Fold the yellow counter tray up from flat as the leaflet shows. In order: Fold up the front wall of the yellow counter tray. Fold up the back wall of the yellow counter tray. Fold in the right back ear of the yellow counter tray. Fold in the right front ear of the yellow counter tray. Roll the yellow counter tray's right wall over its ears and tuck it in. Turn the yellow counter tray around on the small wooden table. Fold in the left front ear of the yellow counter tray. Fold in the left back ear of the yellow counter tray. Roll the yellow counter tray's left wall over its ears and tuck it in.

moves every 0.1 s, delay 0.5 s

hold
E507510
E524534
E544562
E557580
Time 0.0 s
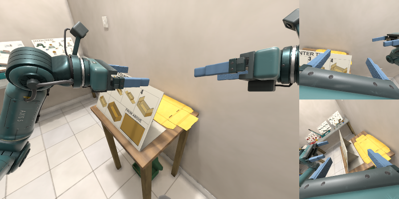C534 R544525324440541569580530552110e615568277 L495529333578528556559499419110e405573294 E506534

E554576
E537552
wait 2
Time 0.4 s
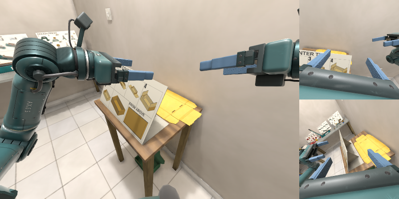C540 R552523322446541574584530545110e618566269 L503526335582528550552499415110e411570303 E511540

hold
hold
hold
hold
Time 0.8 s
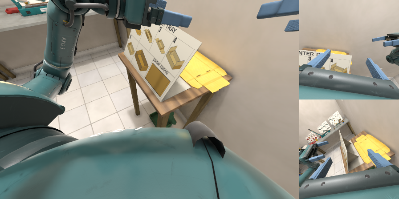C555 R568518315461541582591530528110e624561252 L523521337590528533535499406110e426565324 E521555

hold
R500495500e500495500 L500495500e500495500
R500488500e500488500 L500488500e500488500
R500480500e500480501 L500480500e501481501
R500475500e500475503 L500475500e502476503
R500475500e500476502 L500475500e502476502
R500477500e500477501 L500477500e501477501
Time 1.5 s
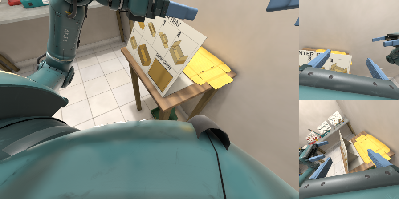C556 R569518315461541583591530528110e624560251 L524521338590528533534499406110e427565325 E522556

R500479500e500479500 L500479500e500479500
R500480500e500480500 L500480500e499480500
R500482500e500482499 L500482500e499482499
R500487500e500487495 L500487500e497485496
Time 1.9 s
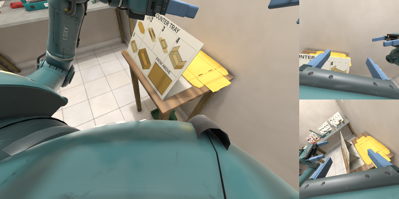C556 R569516315461541583591530528110e624558252 L524520338590528533534499406110e428563326 E522556

hold
hold
hold
R500499500
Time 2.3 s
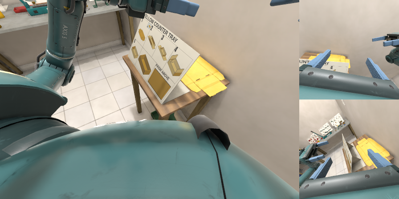C556 R569516315461541583591530528110e624558252 L524519337590528533534499406110e428563326 E522556

hold
B500499498
B503496489
B507490474
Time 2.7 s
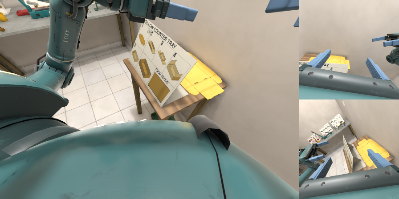C556 R569518315461541583591530528110e624561251 L524522338590528533534499406110e427565325 E522556

B511483457
B514478444
B516475435
B517473431
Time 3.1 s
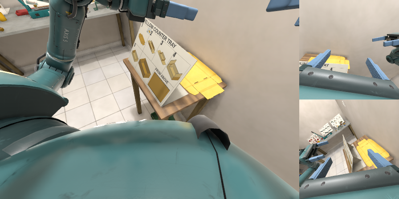C556 R569518315461541583591530528110e624561251 L524521338590528533534499406110e427565325 E522556

B516472431
B515474435
B513478443
B511484457
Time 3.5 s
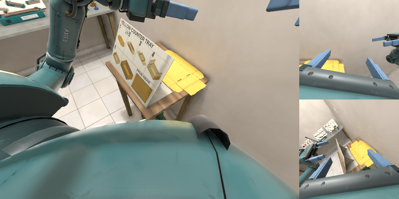C556 R569518315461541583591530528110e624561251 L524521338590528533534499406110e427565325 E522556

B507490472
B503496488
hold
hold
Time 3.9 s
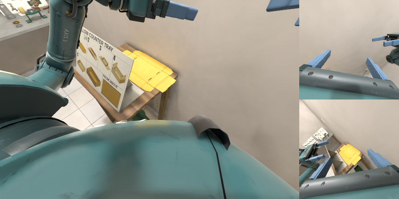C556 R569518315461541583591530528110e624561251 L524521338590528533534499406110e426565325 E522556

hold
hold
R497515506501497499500 L491502506501503507500
R494530512501494497466 L481504513501505515460
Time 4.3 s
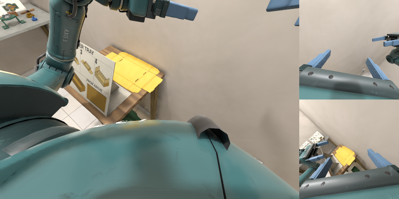C556 R569518315461541583591530528110e624561251 L524521338590528533534499406110e427565325 E522556

R492537514501492496500 L476505516501506518460
R491535512501492497500 L477506515502507518460
R490536510501493497500 L477507515502507518460
R490536509502493496500 L478508516501507518460
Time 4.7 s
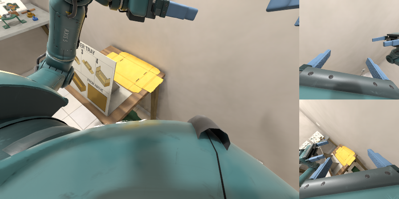C556 R569520316460540582591530529110e624563250 L522522338590531531533501405110e426564325 E522556

R488536507502493496500 L478510517501506518460
R486535505501493497500 L479511518502506518460
R484535502501493497500e488519488 L479512518502506518460
R483535500501492497500 L479514517502507518460
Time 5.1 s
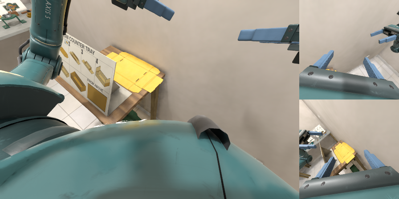C556 R565536321453541578588525540080e620573244 L512524345581553524521511403083e421554326 E522556

R482534498501493497500 L480516517502507518460e492481500
R482534497501493497500 L480518518502506518462e488476498
R482533495501493497500 L479518518501506518500e490476498
R482533493501493497500 L479520519501507518500e494478499
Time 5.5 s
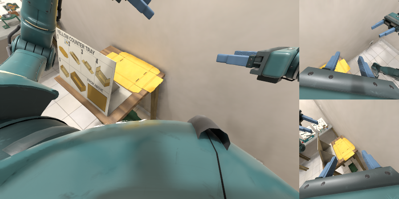C556 R559551324447542574585519550076e616582238 L503528352567572517507517402047e420547328 E522556

R481532491501493497500 L480521519502507518500e498483500
R480531490501493497500 L481522519502507518500e500484501
R479530488501493497500 L482524520502507517500e502488502
R480531486501494497500 L481525521502506517500e504491502
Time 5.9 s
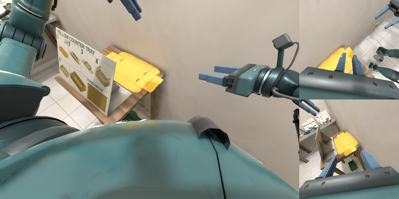C556 R551565323442544568580514559076e612588233 L494536359547587513493519402011e417539328 E522556

R482530485501494497500 L482526521502507518500e506492503
R483530484501494497500 L483527521502507518500e508490504
R483530483501493497500 L483529522502507518500e507495503
R483530482501493497500 L483530522502507517500
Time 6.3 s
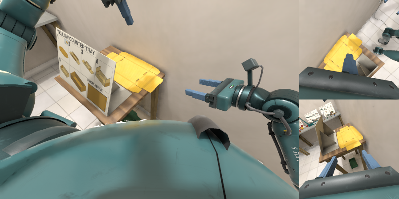C556 R543579319437545563574510567076e608592226 L486545368524596512477517404000e417532328 E522556

R483529482501494497500 L484532522502507517500
R483528481501494497500 L484533523502507518500
R483528480501494497500 L484535524503507518500
R484527480501494498500 L486534522502507517500
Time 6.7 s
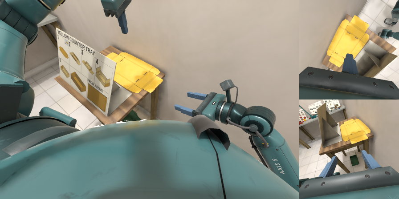C556 R535592312433547558567505574076e606595219 L479557377500599513464512408000e420529330 E522556

R490517488 L492521513501504510500
R497506496500499499500 L497507505
L500500501501500500500
L500500500
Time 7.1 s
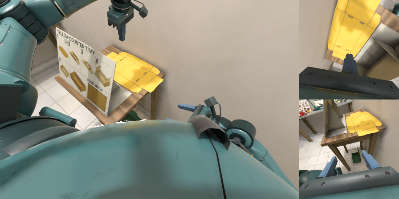C556 R528605304430549552561501580076e603596212 L472571387476596517453503412000e426531332 E522556

hold
Re500500499 Le499490500
L500501500e499481499
Le500478499
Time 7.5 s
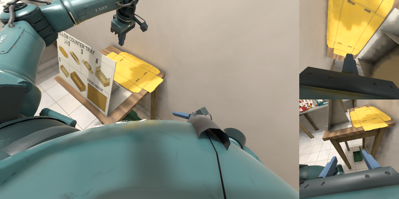C556 R525609301430550551558500581076e603596210 L469576390468593519449500414000e428533333 E522556

L500500499e501479499
L501500499e502477498
Le504477498
L500500500499500500500e506477498
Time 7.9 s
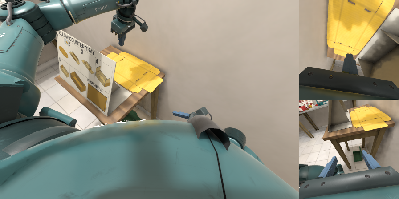C556 R525609301430550550558500581076e603596210 L469576391467593519449500414000e428529333 E522556

L499500500e506477497
Le508477497
L500500499e509477496
L500500499e511477496
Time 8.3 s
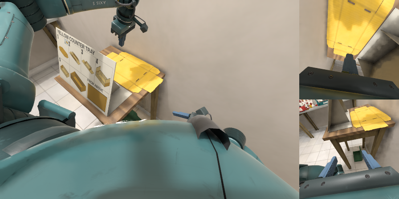C556 R525609301430550550558500581076e603597210 L470576390467593519449500414000e429519333 E522556

Le512478496
L500500500e514479496
Le513483496
L500500500
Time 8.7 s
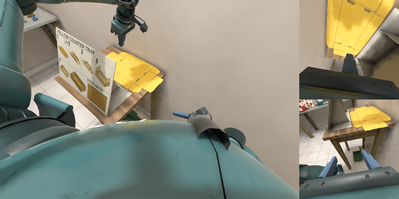C556 R525609301430550550558500581076e603596210 L470576390468593519449500414000e433510331 E522556

hold
hold
L501521503e499517507
L502542507e499536514
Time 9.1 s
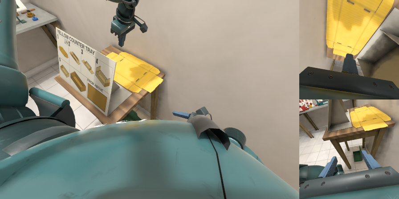C556 R525609301430550550558500581076e603596210 L470576390468593519449500414000e438501329 E522556

L501552509e499545514
L501548509e500544511
L501543507e500542508
L501538506e503533505
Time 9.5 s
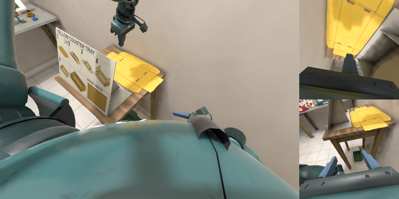C556 R525609301430550551558500581076e603597210 L470579391468593519449500414000e438503331 E522556

L501534504
L502527502
L500522501
L499519500
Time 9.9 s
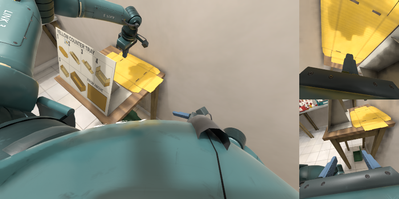C556 R525609301430550551558500581076e603596210 L470600395467593519450500414000e438522335 E522556

L500516500
L500511500
L500506500
hold
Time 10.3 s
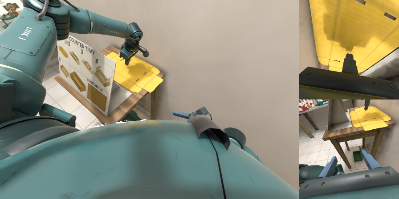C556 R525609301430550550558500581076e603596210 L470612396467593519450500414000e441530337 E522556

hold
L500506500
R500501500e500496499 Le502501500
Re499491497 Le503498500
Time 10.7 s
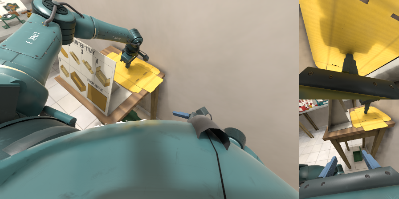C556 R525609301430550551558500581076e603597210 L470616396467592519450500414000e442532337 E522556

Re499486497 L500507499e505497500
R499501501e498484497 Le505496500
Re498482496 Le506496500
Re498482497 L500506499e507496500
Re498483497 Le506496500
R500500500e499485498 Le506497499
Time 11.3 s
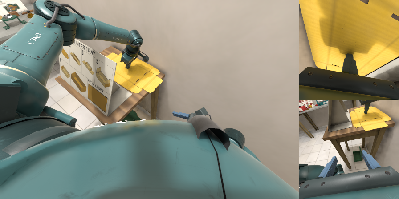C556 R525611301430550551558500581076e602596210 L470619397467592519450500414000e443533337 E522556

Re499488499 Le505498499
L500505499
hold
hold
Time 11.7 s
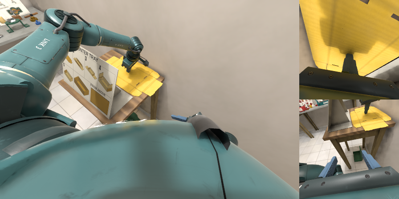C556 R525620301430550551558500581076e601597208 L470627397467592519450500414000e446539337 E522556

hold
hold
R499504502501500501500 L505505495498500499500
R497507502502500503500 L511505490496501498500
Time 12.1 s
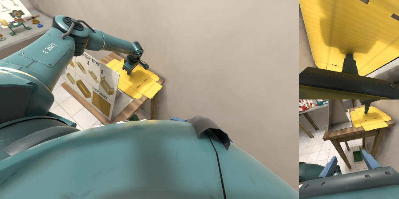C556 R525624301430550551558500581076e601597208 L471631397467592520450500414000e447541337 E522556

R496509502502499503500 L519505484495501497500
R497509502502499503500 L523505480494502496500
R497509503502500503500 L525505479493502495500
R497510503502500503500 L525504479493502496500
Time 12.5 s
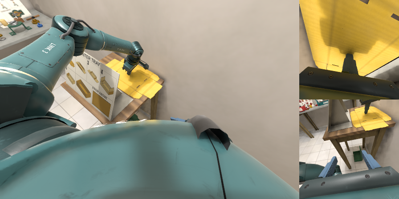C556 R525624301429549551558500581076e601597208 L471630396467592519450500413000e447541337 E522556

R497509503502500503500 L525504479493502496500
R497509503502500503500 L525504479493502496500
R496509502502500503500 L524504480493502496500
R496510502502500503500 L524504480493502496500
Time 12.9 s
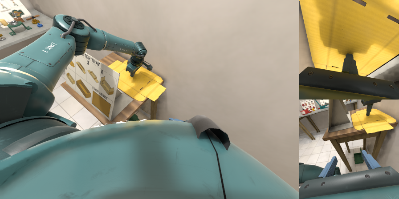C556 R524628302427544552558500582076e601597208 L480631389472595513448496415000e448541337 E522556

R497509503502500503500 L524504480493501496500
R497509503502500503500 L523504479493501496500
R497510502502500503500 L524504479493502496500
R497510502502500503500 L524503480493502496500
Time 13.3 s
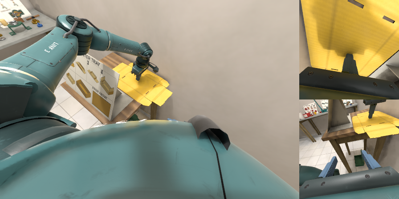C556 R522632303425539553558500582076e600598209 L489631382476597507445492417000e451541337 E522556

R497509503502500503500 L521503482494501497500
R497509503502500503500 L515503486495501498500
L509503491
R500502500501500501500 L503503496498500499500
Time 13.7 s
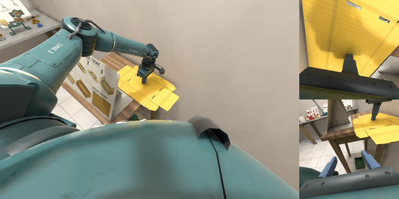C556 R521636304423534554558500582076e598599210 L498631374481598499443488418000e454542337 E522556

hold
hold
R493503505501504501500 L500508499
R484506511502507503500 L500512499
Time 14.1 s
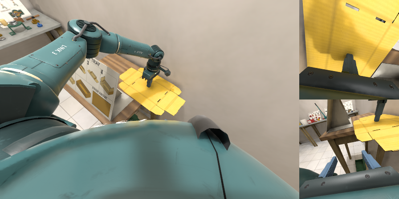C556 R520639305422529555558500582076e593602209 L505631369484598493442485420000e457543337 E522556

R474505520501506502500 L500513499
R470501528500504501500
R469496530
R472493526
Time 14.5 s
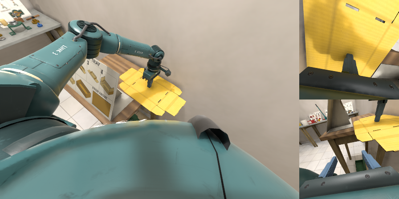C556 R518640307423527558561500580076e591603209 L505631369485599492442485420000e457544337 E522556

R482488519
R490484512499500499500
R494481508497500496500
R495480508495500494500
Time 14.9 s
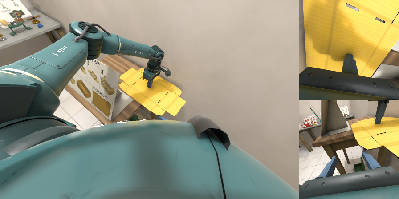C556 R507640317426525562564500577076e581607218 L505632370485599492442484420000e458544337 E522556

R497477511494500493500e483501503
R501475515494499491500
R506477520495499491500
R510480524497499492500
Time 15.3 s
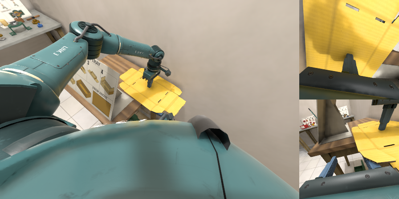C556 R501634321427529562565500576076e581606225 L505631370485598492442484420000e457544337 E522556

R512485526498499493500
R516494524497499494500
R515501520498499496500
R511503516500499497500
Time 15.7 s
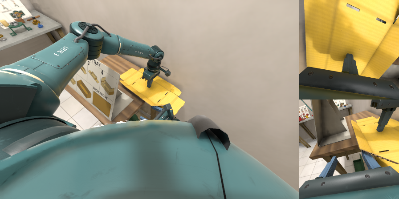C556 R503629325432545558566502576075e575608226 L505632370484598492442484420000e458545337 E522556

R508494507502499497500
R508479497505498497500
R511473491508497496500 L498510496
R514477489510495494500 L497506496
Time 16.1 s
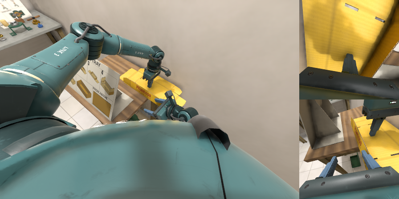C556 R509626333436554554565501576075e576606235 L506632370485599493442485420000e458545337 E522556

R516481490512493492500 L496505494
R517485491513492491500 L493504491
R518488493514492490500 L490504488
R519490494514492490500e520493490 L487504486
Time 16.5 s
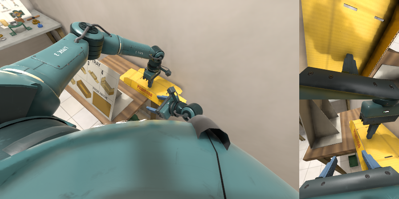C556 R511619331436553556563494578076e580605235 L506632370486599493442486420000e458545337 E522556

R520494495513492490500e518493489 L485504484
R520497496513493491500 L485504484
R521500497514493490500 L487504486
R522502498513492489500 L491504490
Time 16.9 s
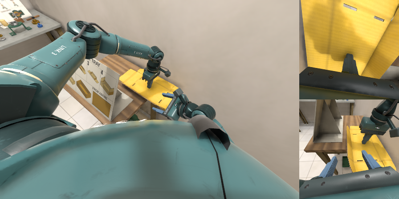C556 R518612327437551559552471580076e590602232 L504632367486599493442485420000e455543337 E522556

R523503499513493489500 L493504494
R524503501513493489500
R523504504513493489500
R522505508513493489500 L497504498
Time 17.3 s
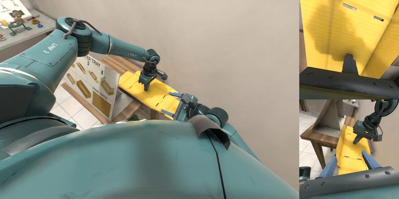C556 R527610325438548562537448577076e599598227 L499632362485599493442486420000e448542337 E522556

R520507511513493490500
R518507515513493489500
R518508520513493488500
R518510523512493488500
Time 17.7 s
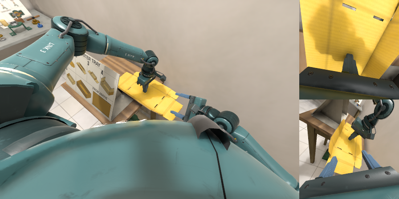C556 R537611325439546565519429568076e609592225 L498632361485599493442485420000e447541337 E522556

R519513526512494488500e502494517
R519515528513494488500e497498518
R514511522510495491500
R507504511
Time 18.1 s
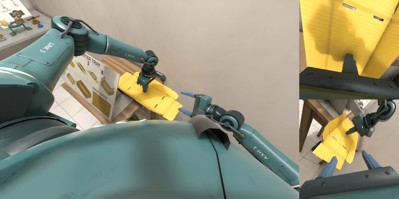C556 R545614332439543567500416554076e615586229 L498632360485599493442485420000e447541337 E522556

hold
hold
R501511510502498500500 L497508499
R501521519504496499500 L497512499
